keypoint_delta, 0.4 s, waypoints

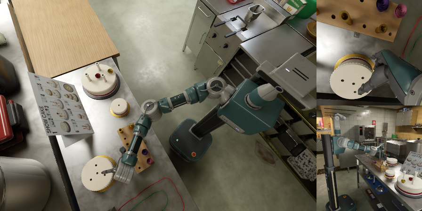R -180 903 -9, -78 62 -9, 62 79 7, 71, tips 15 -13 123, 15 104 124, 6 43 74, -10 41 66, -21 39 59. Base. Camera 1822, 7 91 40, 100 -8 0

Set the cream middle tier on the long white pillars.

R500500500485480498516518501t500501500i508502500m500555552r500500500l500500500 B500500500
